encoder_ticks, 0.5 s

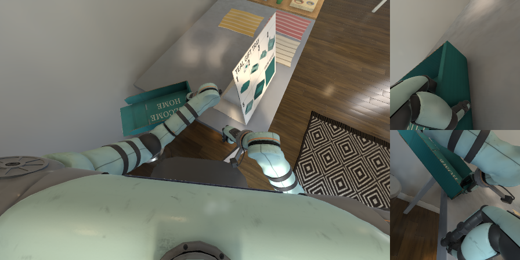R joints -2 24 -35 144 43 -107 48, 274 -101 886, -1 -1 -100, 84 54 -1, 0, tips 11 40 101, 21 39 105, 2 40 105. L joints 33 -4 -34 80 25 -134 139, 471 58 822, 0 0 -100, -59 -80 0, 0, tips 29 -42 98, 16 -50 104, 4 -40 99. Torso joints 295. Base. Head 6 63. Camera 91 5 1399, 38 5 -92, 10 -100 -1
2027,2318,1653,3686,2540,831,2589,0,11,40,101,21,39,105,2,40,105,2427,2002,1665,2953,2338,522,3624,0,29,-42,98,16,-50,104,4,-40,99,295,0,0,2048,2113,2765

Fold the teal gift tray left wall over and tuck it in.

2027,2318,1653,3685,2539,833,2588,0,8,38,102,21,40,105,2,42,106,2433,1998,1663,2941,2345,515,3638,0,20,-66,84,16,-27,92,4,-39,100,296,0,0,2048,2113,2765
